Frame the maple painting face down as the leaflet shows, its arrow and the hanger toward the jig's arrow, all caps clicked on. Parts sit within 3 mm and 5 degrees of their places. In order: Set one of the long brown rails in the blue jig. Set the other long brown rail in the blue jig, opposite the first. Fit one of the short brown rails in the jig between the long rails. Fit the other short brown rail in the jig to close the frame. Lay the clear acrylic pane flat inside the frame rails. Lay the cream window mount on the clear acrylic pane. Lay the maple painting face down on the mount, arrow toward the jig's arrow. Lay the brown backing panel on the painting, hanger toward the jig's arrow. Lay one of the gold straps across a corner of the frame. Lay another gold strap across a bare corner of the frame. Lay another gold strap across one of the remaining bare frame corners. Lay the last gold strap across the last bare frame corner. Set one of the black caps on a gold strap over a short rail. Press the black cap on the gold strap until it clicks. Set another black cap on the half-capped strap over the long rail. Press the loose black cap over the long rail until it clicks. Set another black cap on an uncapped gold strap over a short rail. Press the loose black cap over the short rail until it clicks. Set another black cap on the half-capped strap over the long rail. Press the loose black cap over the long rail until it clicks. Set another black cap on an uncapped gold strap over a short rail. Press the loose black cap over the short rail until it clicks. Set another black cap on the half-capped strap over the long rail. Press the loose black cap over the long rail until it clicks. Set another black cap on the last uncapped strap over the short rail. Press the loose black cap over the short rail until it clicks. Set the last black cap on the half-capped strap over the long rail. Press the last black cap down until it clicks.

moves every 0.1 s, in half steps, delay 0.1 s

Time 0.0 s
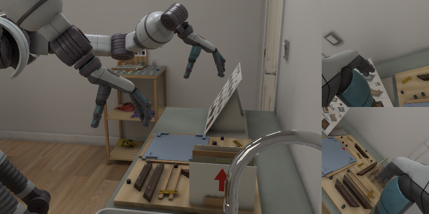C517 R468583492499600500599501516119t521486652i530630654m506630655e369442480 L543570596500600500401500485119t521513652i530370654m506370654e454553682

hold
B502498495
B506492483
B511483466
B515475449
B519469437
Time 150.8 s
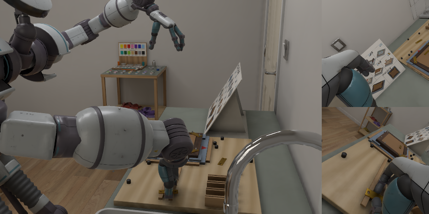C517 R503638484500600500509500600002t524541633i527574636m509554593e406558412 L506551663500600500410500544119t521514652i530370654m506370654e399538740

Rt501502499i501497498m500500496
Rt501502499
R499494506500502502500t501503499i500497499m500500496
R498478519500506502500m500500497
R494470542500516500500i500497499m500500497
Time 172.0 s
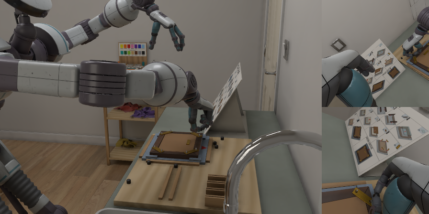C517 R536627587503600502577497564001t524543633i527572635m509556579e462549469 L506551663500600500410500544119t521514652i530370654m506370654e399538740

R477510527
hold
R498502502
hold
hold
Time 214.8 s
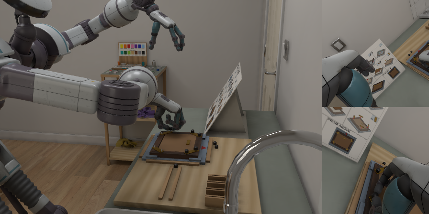C517 R508630595503600499594497467000t524543633i527571635m509556579e468568490 L506551663500600500410500544119t521514652i530370654m506370654e399539740

R500494500m500500502
R500498498
R500504498
R500510500
R500508500
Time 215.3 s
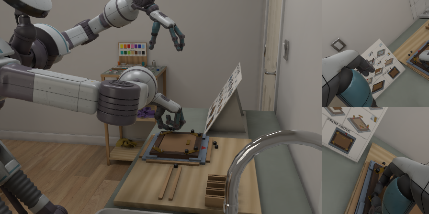C517 R508630595503600499594497467001t524543633i527572635m509556581e468568489 L506551663500600500410500544119t521514652i530370654m506370654e399539740

R500506500
hold
hold
hold
Rt500502499i500498499
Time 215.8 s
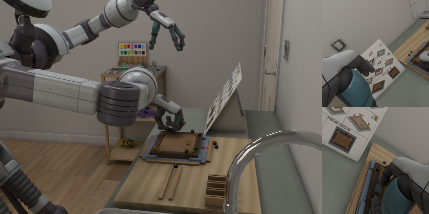C517 R508631595503600499594497467001t524543633i527572635m509556581e468569489 L506551663500600500410500544119t521514652i530370654m506370654e399539740

Rt499500500i500499500
R500498500t500499500i500501500
hold
Rt501499500i500501500
Rt501499500i500501500
Rt500494500i499506499m500500501
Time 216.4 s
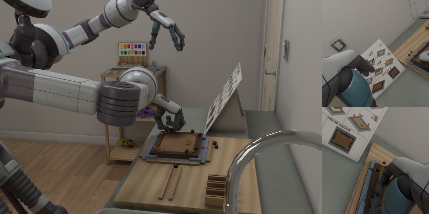C517 R508631595503600499594497467003t524541634i527573636m509556581e468569489 L506551663500600500410500544119t521514652i530370654m506370654e399539740

Rt500495500m500499506
Rt500498500m500499508
Rm500499508
Rm500500506
R500498500
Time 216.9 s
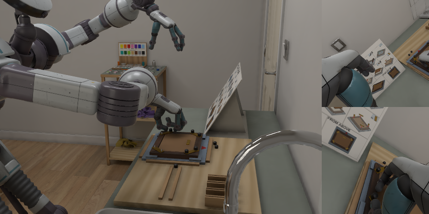C517 R508631595503600499594497467009t524537634i526579635m509554589e468569489 L506551663500600500410500544119t521514652i530370654m506370654e399539740

R500492500
R498480502
R491476506500500502500m500500501
R480484512503500505500
R476498513504500507500
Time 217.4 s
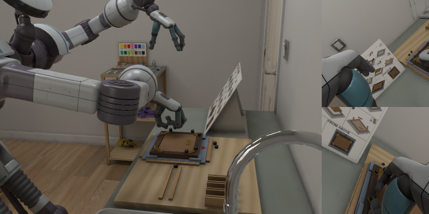C517 R508628595502600500594498467009t524537634i526579635m509554592e468567490 L506551663500600500410500544119t521514652i530370654m506370654e399539740

R480510510502500508500
R489518506e501506504
R496524503e500504500
R500528500i500500502
R500536498500500502500
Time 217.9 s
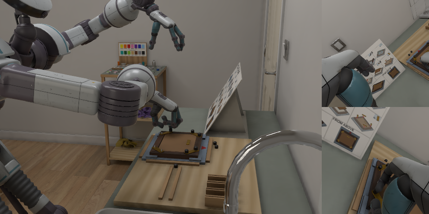C517 R504629598499600501594502467008t524537634i527578633m509554593e469569491 L505551663500600500410500544119t521514652i530370654m506370654e399539740

R498536498i499502505
R496536501i499504506
Ri498505507
Ri498506508
R496534501i498507509
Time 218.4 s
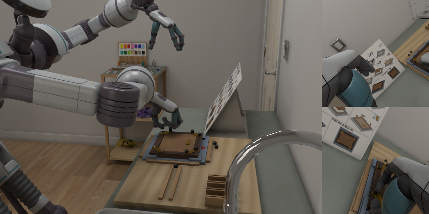C517 R504630597501600502594500467007t524537634i527576631m509554593e468570491 L505551663501600500410500544119t521514652i530370654m506370654e399539740

R496530501i498507510
R496514501i498508510
R498496500i498509510
R507484494499492506500
R520478488499486504500e497474476
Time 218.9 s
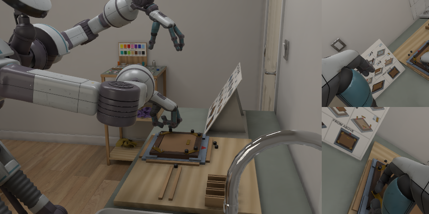C517 R503628598500600502594501467008t524537634i526578637m509554593e468569491 L505551663501600500410500544119t521514652i530370654m506370654e399539740

R534482479498476502500i499505502e494470460
R540490475500466500500i501497496e487476450
R545498470502462500500i501495494e483484440
R547498472502462498500i501495495e481486441
R549500471502462498500e480492443
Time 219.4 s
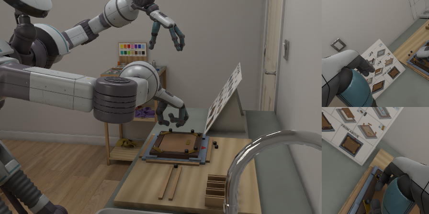C517 R511625593498600500599502489010t524537634i526581638m509554593e467563481 L506551663501600500410501544119t521514652i530370654m506370654e399538740

R549498471502460498500i500499499e478492445
R549498471502460500500e479494449
R547500472502460500500e480494453
R547498472504460497500e481492457
R549498471504460497500e484490464
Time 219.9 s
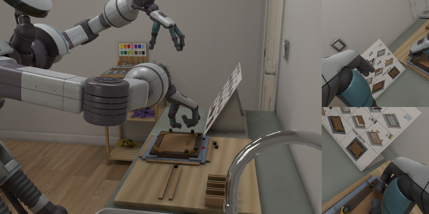C517 R523625586499600499597501523009t524537634i526579635m509554593e462561470 L506551663500600500410500544119t521514652i530370654m506370654e399538740

R549500471502462498500
R549500471502462498500
R547498472504460499500
R547498472504460499500
R549502469502462498500e496498493
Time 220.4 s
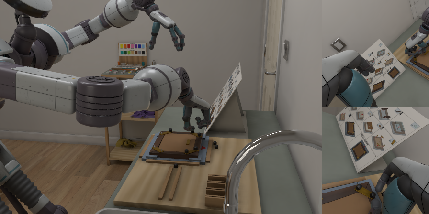C517 R535625579500600500584500555009t524537634i526579635m509554593e459559463 L506551663501600500410500544119t521514652i530370654m506370654e399539740

R549504471502462498500e500502500
R550510473502462500500e502516508
R548518474504462499500e502530512
R544530474504464497500e506538519
R538536476502468498500
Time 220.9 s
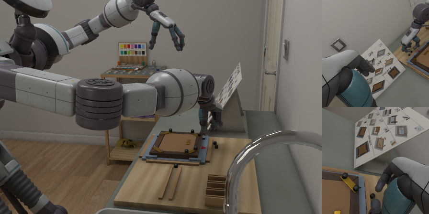C517 R547627572501600502561498580009t524537634i526579635m509554593e459562464 L506551663501600500410500544119t521514652i530370654m506370654e399539740

R527536484500476498500
R516534490500486498500
R507522496500494500500
R504508497500498500500
R500500500
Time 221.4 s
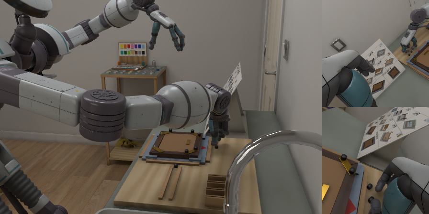C517 R554635569501600503545497589009t524537634i526579635m509554593e460570468 L506551663500600500410500544119t521514652i530370654m506370654e399539740

hold
hold
R500508498
R500516498
R497522496
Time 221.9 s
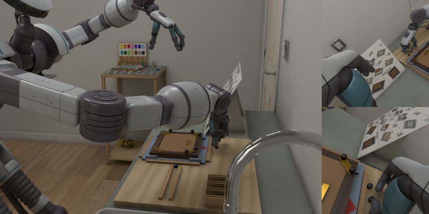C517 R553636568501600503545497589009t524537634i526579635m509554593e460572468 L506551663500600500410500544119t521514652i530370654m506370654e399539740

R498520498
R500516498
R500512500
R500508500
hold
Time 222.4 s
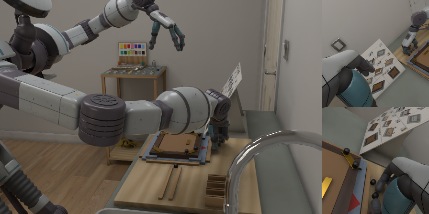C517 R553640568501600503545497589009t524537634i526579635m509554593e459574468 L506551663500600500410500544119t521514652i530370654m506370654e399539740

hold
Rt500501500i500498500
Rt500504500i501495500
hold
Rt500504500i501495500
Rt500503500i500495500
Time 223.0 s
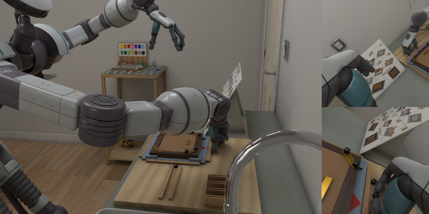C517 R553640568501600503545497589004t524540633i527575635m509554593e459574468 L506551663500600500410500544119t521514652i530370654m506370654e399539740

Rt500503500i500495500
Rt500500499i500499499
Rt501503497i501497497m500500497
Rt501506496i501495496m500499496
Rm500499496
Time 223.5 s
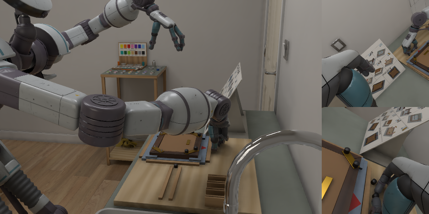C517 R553640568501600503545497589001t524541633i527572634m509554591e459574468 L506551663500600500410500544119t521514652i530370654m506370654e399539740

R500496500t501506498i501494498m500500496
R500476500m500500496e504480497
R495454503m500500496e502468491
R472438512t500506498i501494498m500500496e498460480
R443442522t500504499i501496499m500500496e491462469
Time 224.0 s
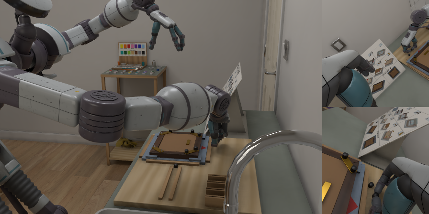C517 R552634569501600503545497589000t525542632i527571635m509554585e460571467 L506551663500600500410500544119t521514652i530370654m506370654e399539740

R417456534t500502500i500498499m500500496e486468462
R400476541t500503499i500497498m500501497e484476464
R391492545t501504499i501496498e486484470
R391498545t501505498i501495498m500502499e487486476
R391502545t501506498m500501499e490492482
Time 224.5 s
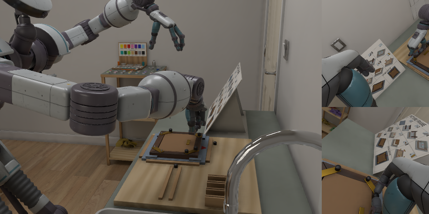C517 R530626578502600502545497589001t524542633i527571635m509555580e456563459 L506551663500600500410500544119t521514652i530370654m506370654e399539740

R393500545t501507497i501494497e494494489
R396502542e497498495
R408500538i501493497
R430508529
R455510520
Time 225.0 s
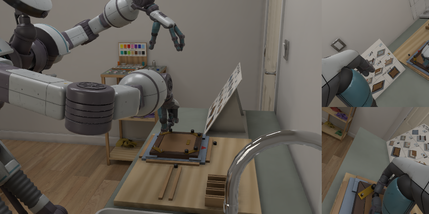C517 R504627588502600503545496589001t524542633i527571635m509556579e454562456 L505551663500600500410500544119t521514652i530370654m506370654e399539740

R480510510
R493504504t501505499i501495498
Rt500503500i500497499
Rm500500501
hold
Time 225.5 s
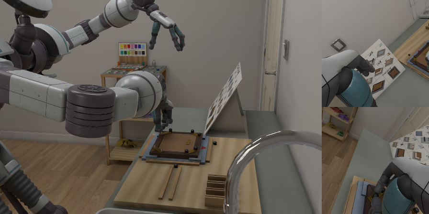C517 R500628590502600503545497589001t524542634i527571636m509556579e454563456 L506551663500600500410500544119t521514652i530370654m506370654e399539740

R500502500498500500500t501504498m500500502
R502508502
R503512504498500500500
R502512502
R500510500
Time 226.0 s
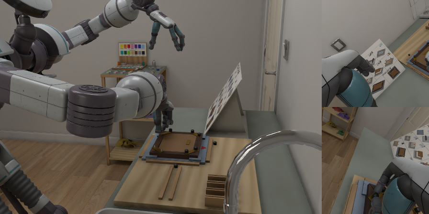C517 R500630591501600502545498589001t524542633i527571636m509556581e455564457 L506551663500600500410500544119t521514652i530370654m506370654e399539740

R500510500
R500508500
R500504500
hold
hold
Rt500502499i500498499
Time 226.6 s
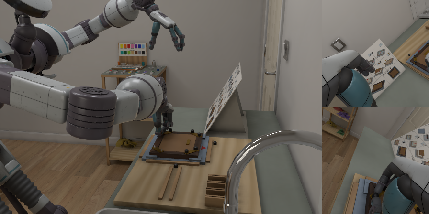C517 R500631590501600502545498589001t524542633i527571636m509556581e455565457 L506551663500600500410500544119t521514652i530370654m506370654e399539740

Rt500501500i500499500
Rt500499500i500501500
hold
Rt500499500i500501500
Rt500499500i500501500
Rt500495500i499504500
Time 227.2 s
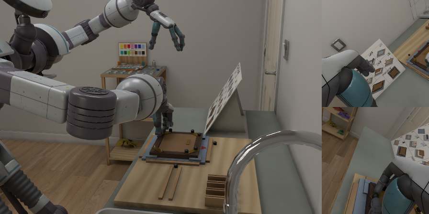C517 R500631590501600502545498589004t524540634i527573636m509556581e455565457 L506551663500600500410500544119t521514652i530370654m506370654e399539740

Ri499506499m500499505
Rt500497499m500499508
Rt500501500m500499509
hold
R500498500m499500504
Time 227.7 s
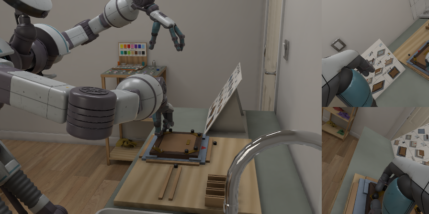C517 R500631590501600502545498589010t524537633i526579635m509554590e455565457 L506551663500600500410500544119t521514652i530370654m506370654e399539740

R500492500
R500482498
R495476495496500501500e502476498
R488482484493500504500e501472496
R483494477493500504500e496478489
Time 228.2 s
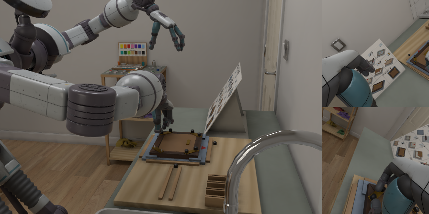C517 R500628590501600500545499589009t524538634i526579635m508554593e455563457 L506551663500600500410500544119t521514652i530370654m506370654e399539740

R488510480495500503500
R494516489496500501500
R497524496
R498530498i500500501
R500536498
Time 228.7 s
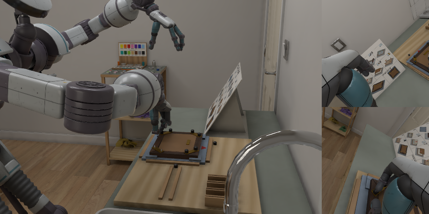C517 R498629586500600497545502589008t524538634i526578633m508554593e454561455 L505551663501600500410500544119t521514652i530370654m506370654e399539740

R499538496i499501504
R497538495
Ri498503507
Ri498504508
Ri498505509
R496534493i498506509
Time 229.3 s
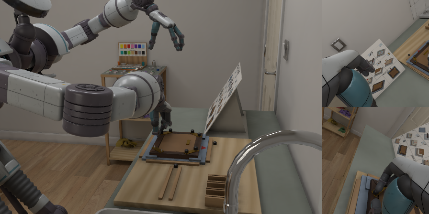C517 R498630587501600499545500589007t524538634i527576631m508554593e454563455 L505551663501600500410501544119t521514652i530370654m506370654e399539740

R496522493i498507509
R497502495i498507509
R509488494495498503500i498507508e508476509
R529478494496496503500
R562480491498492500500i499505503
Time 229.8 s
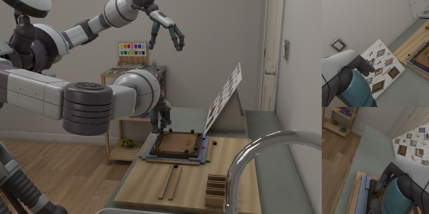C517 R498628586500600498545502589009t524538634i526579638m508554593e454561455 L505551663500600500410500544119t521514652i530370654m506370654e399539740

R585488488500488500500i500499498
R603496485502486500500i501496495e513508524
R607500482504486499500i501496495e514514526
R608500481506486499500e517518533
R607502482504486497500e518524539
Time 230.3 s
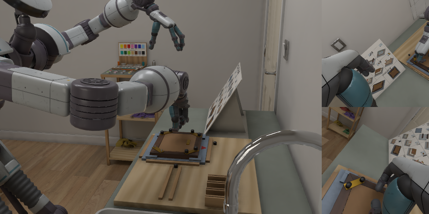C517 R519625583500600498535502593009t524538634i526580637m508554593e457560460 L506551663501600500410500544119t521514652i530370654m506370654e399539740

R607506484504486497500e523528550
R605514484504486497500e524532558
R595530486504488497500e522534559
R581538487504490497500e520530557
R553544491502494498500e513530544
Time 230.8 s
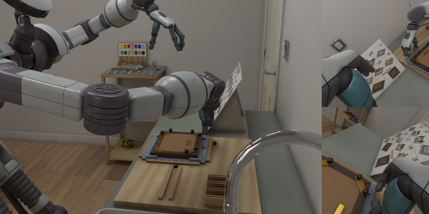C517 R545628579500600502524498597009t524538634i526579636m508554593e463568473 L506551663500600500410500544119t521514652i530370654m506370654e399539740

R532536495
R512526498
hold
R500502500
R500500500500498500500
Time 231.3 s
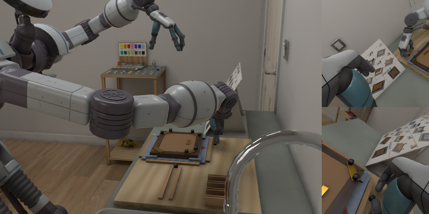C517 R553635577500600503521497598009t524538634i526579636m508554593e464573479 L506551663500600500410500544119t521514652i530370654m506370654e399539740

hold
hold
hold
R498510500
R500518500
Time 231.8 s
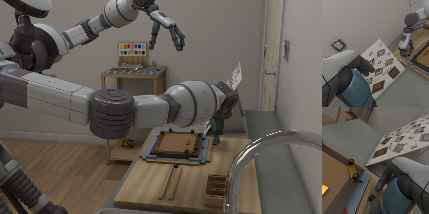C517 R553635577500600503520497598009t524538634i526579636m508554593e464573480 L506551663500600500410500544119t521514652i530370654m506370654e399539740

R500522500
R500518500
R500516500
R500512500
R500506500
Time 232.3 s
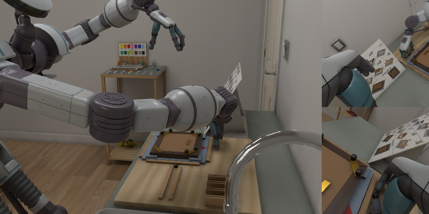C517 R553640577500600503520497598009t524538633i526579636m508554593e464576480 L506551663500600500410500544119t521514652i530370654m506370654e399539740

R500506500t500498500i500499500
Rt501501499i501497499m500500499
Rt501503498i501495498m501499496
Rt501504498i501495498
Rt501505498i501495498m500500496
Rt500505499i500496499m500500496
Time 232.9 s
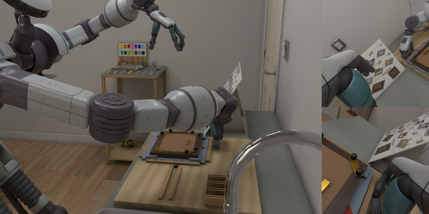C517 R553641577500600503520497598005t524539632i527575634m509554589e464576480 L506551663500600500410500544119t521514652i530370654m506370654e399539740

Ri500496499m500500496
Rt500504500m500500496
Rt501505499i501496499m500500496
Rm500500496
Ri501495499m500500497
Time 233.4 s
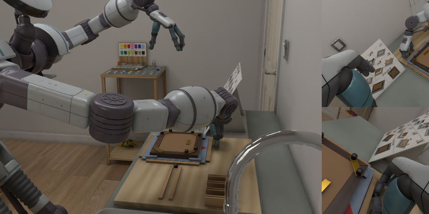C517 R553641577500600503520497598000t524542632i527572633m509554583e464576480 L505551663500600500410500544119t521514652i530370654m506370654e399539740

Rt500505499m500501498
Rm500501498
Rt501506498i501495498m500502498
R498492498500502500500
R491476496
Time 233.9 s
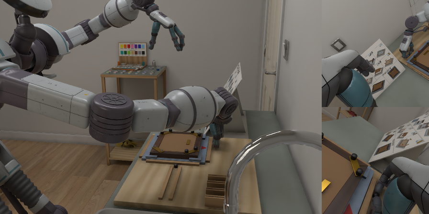C517 R553640577500600503520497598001t524542632i528572634m509555579e464576480 L505551663500600500410500544119t521514652i530370654m506370654e399539740

R477458486500506500500e491468459
R458446476500512500500
R437448462500518500500
R421458453500520500500
R414474449500524502500
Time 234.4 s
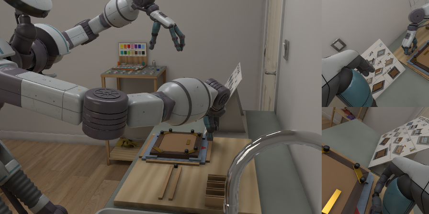C517 R546631573501600503528497596001t524543632i528572634m509556578e460569468 L506551663500600500410500544119t521514652i530370654m506370654e399538740

R411484447500524502500e443468402
R409496447500524502500e440470406
R407498446500524502500
R407502446500526502500
R409502446500526502500
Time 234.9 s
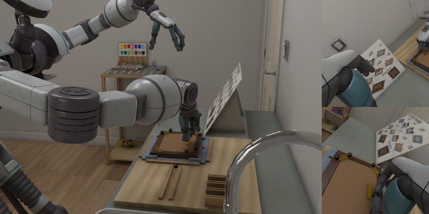C517 R523627560502600502548497588001t524543632i528572634m509556578e445562443 L506551663500600500410500544119t521514652i530370654m506370654e399539740

R414502449500524502500
R421502453500520502500
R435504464498516502500e450496457
R456510475498512502500e466498472
R477510486e483500487
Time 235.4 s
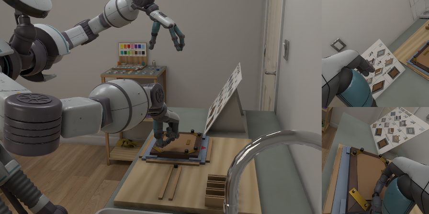C517 R502627547502600503564496577001t524543632i528572634m509556578e428561426 L505551663500600500410501544119t521514652i530370654m506370654e399539740

R491510494500504502500e493504495
hold
R500500500500500500500
hold
R500500500
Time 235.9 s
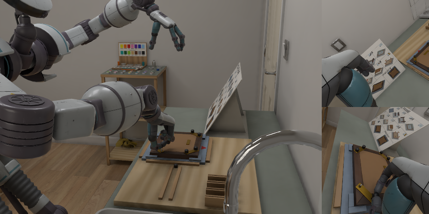C517 R499629546502600502567497575001t524543632i528572634m509556578e426561424 L506551663500600500410500544119t521514652i530370654m506370654e399539740

R502504502498500500500
R503508504498498500500
R503510504
R502510502
R500510500
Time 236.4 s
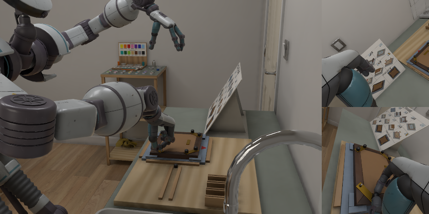C517 R499630546502600501566498575001t524543632i528572634m509556578e427562425 L506551663500600500410500544119t521514652i530370654m506370654e399539740

R500508498
hold
R500502500
hold
hold
